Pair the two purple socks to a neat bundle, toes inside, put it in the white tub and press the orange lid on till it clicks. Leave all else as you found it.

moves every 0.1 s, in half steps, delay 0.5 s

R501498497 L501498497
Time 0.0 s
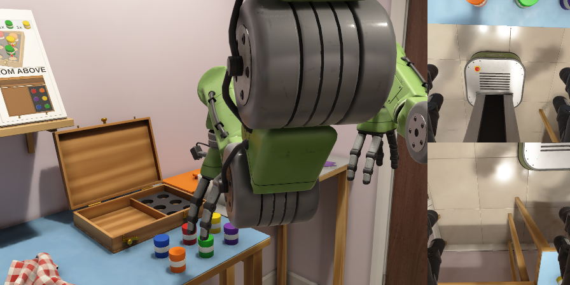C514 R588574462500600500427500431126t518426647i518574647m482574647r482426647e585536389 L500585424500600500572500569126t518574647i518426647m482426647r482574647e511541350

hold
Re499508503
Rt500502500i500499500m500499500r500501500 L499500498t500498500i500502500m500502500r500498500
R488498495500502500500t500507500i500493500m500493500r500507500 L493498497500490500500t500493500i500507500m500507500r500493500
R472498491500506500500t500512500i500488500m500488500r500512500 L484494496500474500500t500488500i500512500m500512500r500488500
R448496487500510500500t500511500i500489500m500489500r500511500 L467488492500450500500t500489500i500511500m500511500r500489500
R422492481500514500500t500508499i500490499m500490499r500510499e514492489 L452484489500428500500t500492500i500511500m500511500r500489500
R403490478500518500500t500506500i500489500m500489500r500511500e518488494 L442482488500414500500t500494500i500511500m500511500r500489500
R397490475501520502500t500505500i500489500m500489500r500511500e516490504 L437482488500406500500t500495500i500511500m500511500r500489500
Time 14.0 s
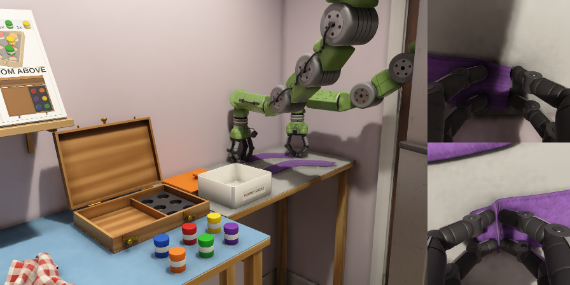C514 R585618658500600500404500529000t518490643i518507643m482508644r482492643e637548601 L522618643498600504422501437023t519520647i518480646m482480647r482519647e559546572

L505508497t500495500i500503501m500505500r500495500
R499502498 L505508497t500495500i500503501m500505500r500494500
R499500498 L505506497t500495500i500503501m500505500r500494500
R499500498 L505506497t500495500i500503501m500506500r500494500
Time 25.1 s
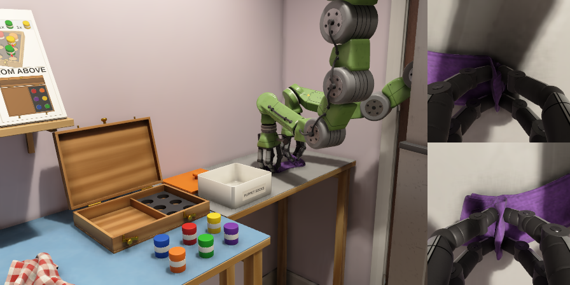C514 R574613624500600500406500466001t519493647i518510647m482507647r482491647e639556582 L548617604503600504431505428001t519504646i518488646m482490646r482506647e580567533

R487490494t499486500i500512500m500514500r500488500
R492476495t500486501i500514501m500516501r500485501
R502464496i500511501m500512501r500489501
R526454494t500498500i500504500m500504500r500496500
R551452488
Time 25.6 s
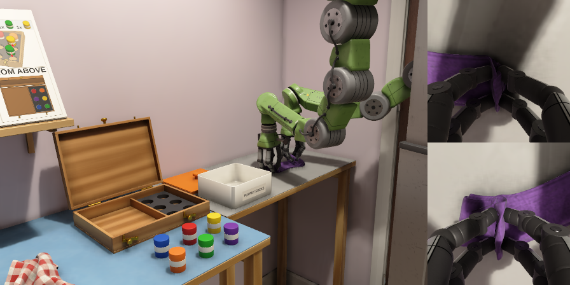C514 R573612624500600500406500467002t519492647i518510647m482508647r482491647e638555582 L548617604503600504431505428001t519504646i518488646m482490646r482506647e580567533

R575458481r500501500
R593470473 L502504496
R607482465 L506490499
R612488457e586508449 L511472503498504501500e499500503
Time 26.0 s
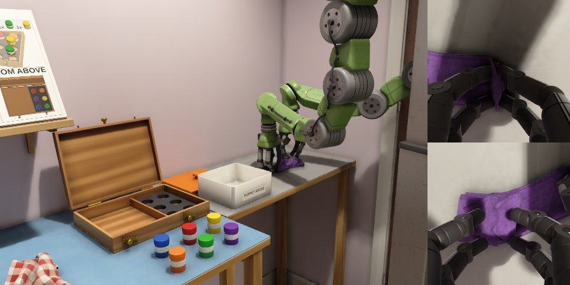C514 R571608623500600500406500466028t519477647i518522647m482522647r482478647e637554583 L548617604503600504431506428001t519504646i518488646m482490646r482506647e580567533

R614490453e552500469 L521450511500508500500e498490515
R614490453 L533438520498514501500
R616494452 L546442526498518501500
R616494452 L553450531498522501500
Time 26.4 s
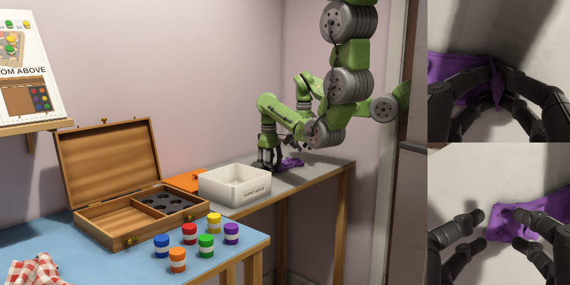C514 R585599620499600501406499467029t518478647i518522646m482523646r482478646e647558578 L548617604504600504431506428001t519504646i518488646m482490646r482506647e580567533

R615492455 L560460534498524501500
R611492455 L565470538498526501500
R590494463 L566482540498528501500
R564496471 L567492542499528503500
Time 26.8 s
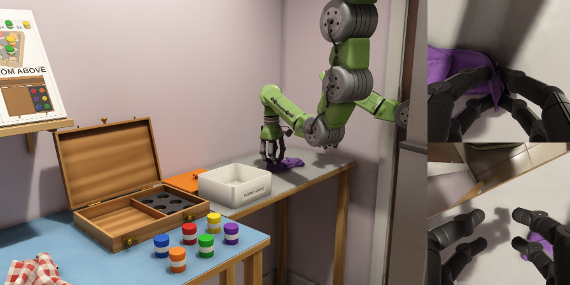C514 R608597611499600500406499467029t518478647i518522646m482523646r482478646e666561566 L552609607503600503427505432001t519504646i518488646m482490647r482506647e579565536

R535500484 L566506540499528503500
L563518539501526502500
L555536535500524500500i500537477m500537475
R501500497 L546548526500518500500
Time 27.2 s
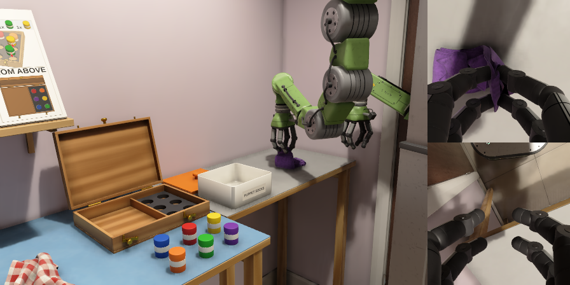C514 R632595602499600501406499467029t518478647i518522646m482523646r482478646e684560551 L564600614502600501417503445000t519504646i518488646m482490646r482506647e581562542

L530548515502512499500
L517540506503508501500
L507522500
hold
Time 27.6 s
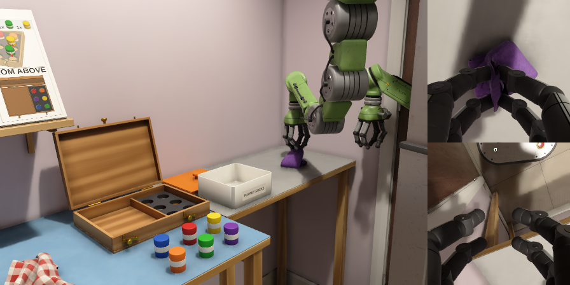C514 R641594598499600500406500467029t518478647i518522646m482523646r482478646e689559545 L578601623500600500407500463000t519504646i518488646m482490646r482506647e585560550

hold
L499500498
L499500498
hold
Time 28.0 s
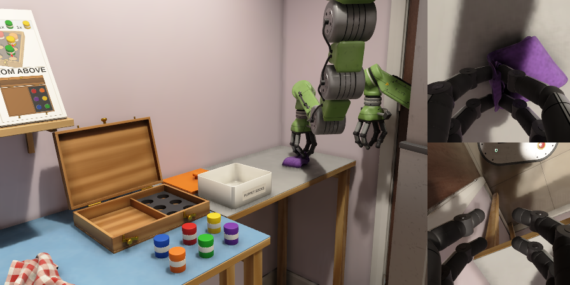C514 R641594598500600500406500467029t518478647i518522646m482523646r482478646e689559544 L585611628500600499404500473000t520504646i518488646m482490646r482506647e587561552

hold
hold
hold
hold
hold
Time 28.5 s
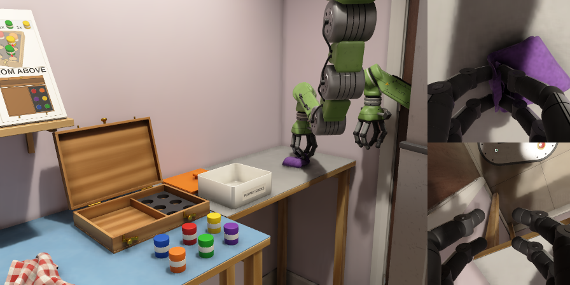C514 R641594598500600500406500467029t518478647i518522646m482523646r482478646e689559544 L585612628500600500404500473000t520504646i518488646m482490646r482506647e587562552

hold
L507498500t499476485i500535480m500534478r500465476
L513496502t499491493i500520490m500519489r500482488
L515494502t499509499i500500499m500497498r500505497
L515488502t499517500i500490501m500488500r500515499
L509476499500502500500t499517500i500487501m500485501r500517500
L499466498500508500500t500511501m500488502
L483458494500530500500t500503501i500496501m500496501r500505501
L469456491500552500500t500499500
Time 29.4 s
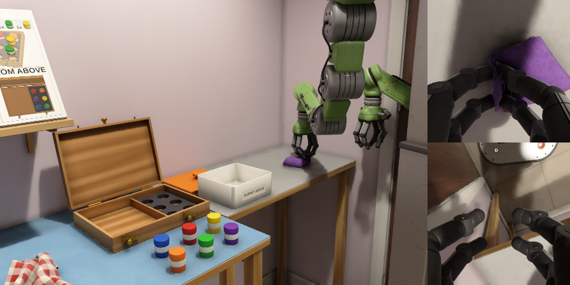C514 R641594598500600500406500467029t518478647i518522646m482523646r482478646e689559544 L587611628500600500404500473001t519506646i518489646m482491646r482507647e587561552

L468464489499556498500i500501500
L474478492499548498500t500499500r500499500
L485490495500528500500
hold
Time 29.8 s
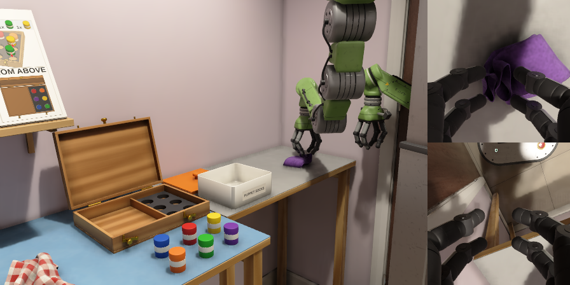C514 R641594598500600500406500467029t518478647i518522646m482523646r482478646e689559544 L588606628500600500402500478030t518524646i518478646m482477646r482523646e588560553

hold
hold
hold
L493498497500518500500t500505500i500494500m500495500r500505500
